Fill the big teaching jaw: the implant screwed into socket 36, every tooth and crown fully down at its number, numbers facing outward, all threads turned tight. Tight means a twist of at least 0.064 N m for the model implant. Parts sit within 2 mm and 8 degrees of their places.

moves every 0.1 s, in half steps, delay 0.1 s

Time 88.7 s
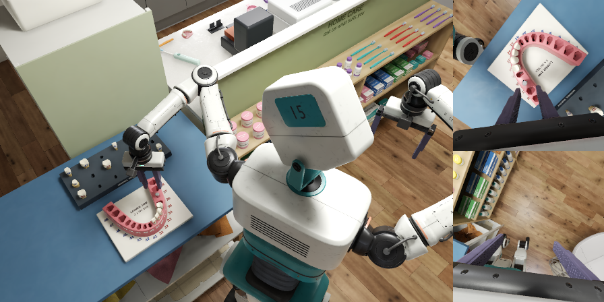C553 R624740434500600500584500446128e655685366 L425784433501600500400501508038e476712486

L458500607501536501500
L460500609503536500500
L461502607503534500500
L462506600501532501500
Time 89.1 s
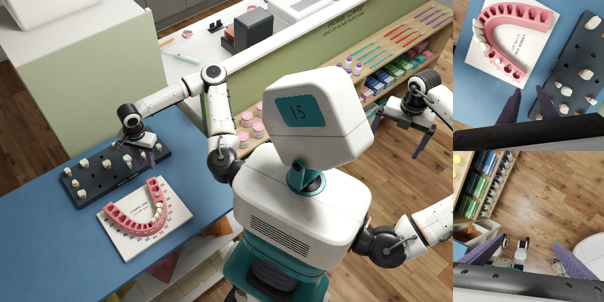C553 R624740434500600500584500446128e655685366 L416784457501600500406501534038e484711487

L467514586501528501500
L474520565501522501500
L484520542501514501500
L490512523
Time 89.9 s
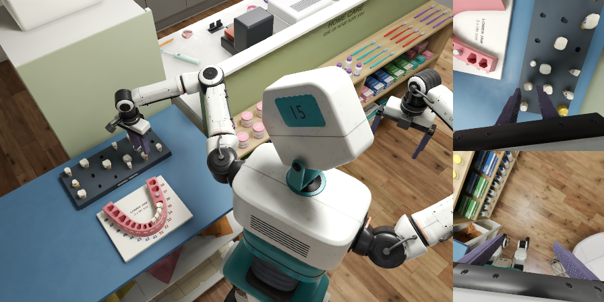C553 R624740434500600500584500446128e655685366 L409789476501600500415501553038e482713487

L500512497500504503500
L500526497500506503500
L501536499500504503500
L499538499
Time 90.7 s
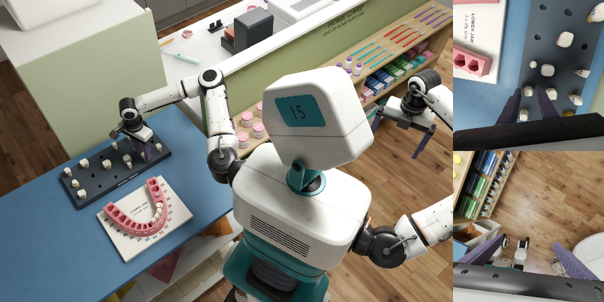C553 R624740434500600500584500446128e655685366 L409799475499600500417499556038e482716488

hold
hold
hold
hold
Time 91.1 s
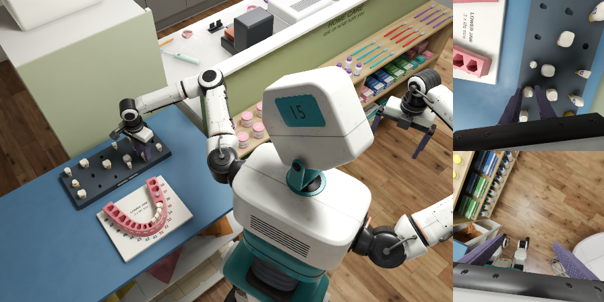C553 R624740434500600500584500446128e655685366 L409799475499600500417499556024e482717488

hold
L500498500
L500488500
L500472500
L500448500
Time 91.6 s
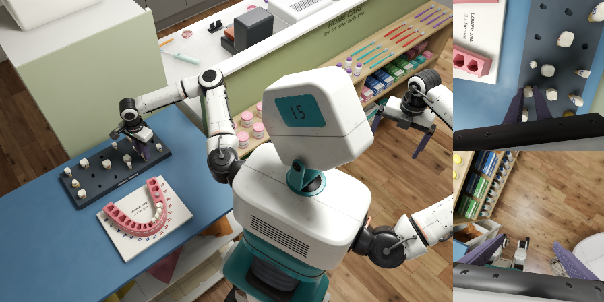C553 R624740434500600500584500446128e655685366 L409797475499600500417499556023e483716488

L501428499
L504418490499496499500e505480497
L507422480499492499500
L515442462500482500500
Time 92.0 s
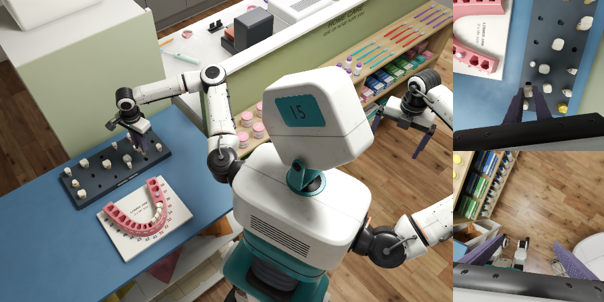C553 R624740434500600500584500446128e655685366 L409781474499600500416499554023e484711487

L523462441500472500500
L532482419500462500500
L539496401499456499500
L542500393499452499500
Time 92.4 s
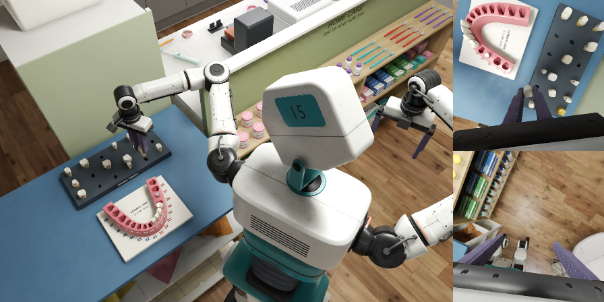C553 R624740434500600500584500446128e655685366 L414774462498600501407498537023e486709487

L542500390499450499500
L542502390499450499500
L542502393499452499500
L535504406499458499500
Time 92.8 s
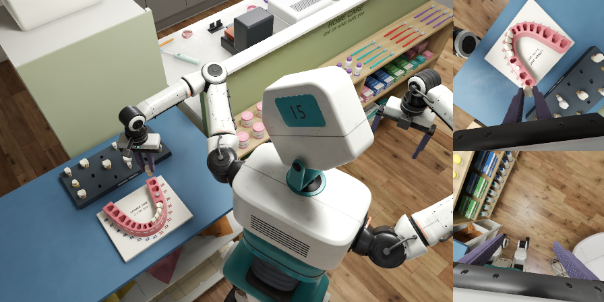C553 R624740434500600500584500446128e655685366 L424774436498600501400498497023e480709486

L528506423497466497500
L519508445497478497500
L512506468499486499500
L505504486
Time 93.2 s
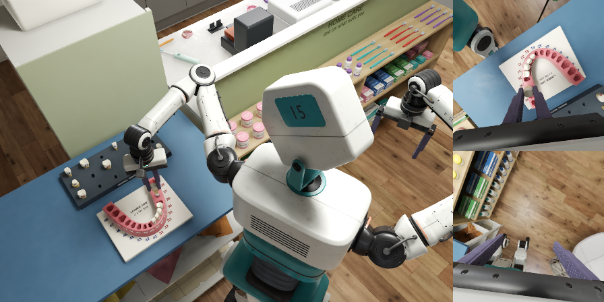C553 R624740434500600500584500446128e655685366 L430776422499600500403499476023e472710485

hold
L501500499
hold
L500502500
L499518501
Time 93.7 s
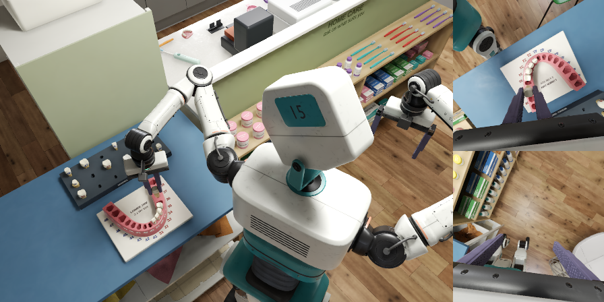C553 R624740434500600500584500446128e655685366 L430776420500600499404499473023e471710484

L499536501500498500500
L500550500
L500556500
L500550500
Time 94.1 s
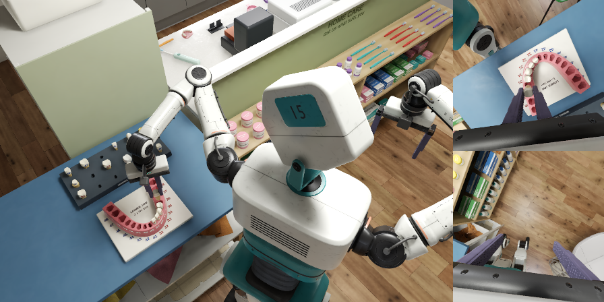C553 R624740434500600500584500446128e655685366 L430783421500600500404500472023e470710484

L500538500
L500528500
L500520500
L500514500
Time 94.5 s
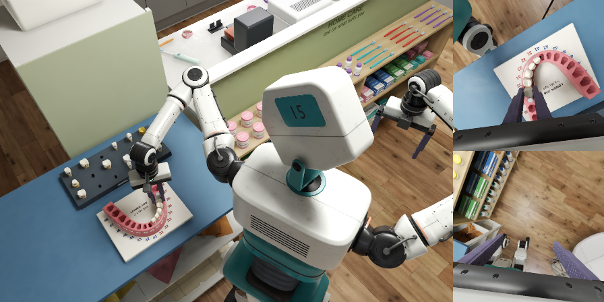C553 R624740434500600500584500446128e655685366 L430793421500600500404500472023e469711484

L500512500
L500508500
L500506500
hold
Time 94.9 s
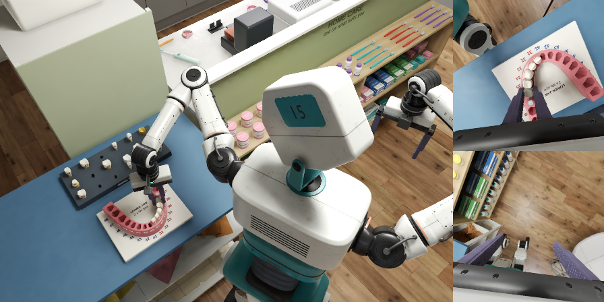C553 R624740434500600500584500446128e655685366 L430795421500600499404499472023e469711484

hold
hold
L500500500
hold
hold
hold
L500500500500500500511
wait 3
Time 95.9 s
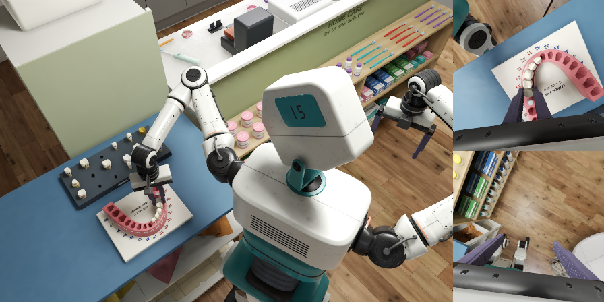C553 R624740434500600500584500446128e655685366 L430795421500600499404499472026e469711484

hold
hold
L500496500
L500484500
L500470500
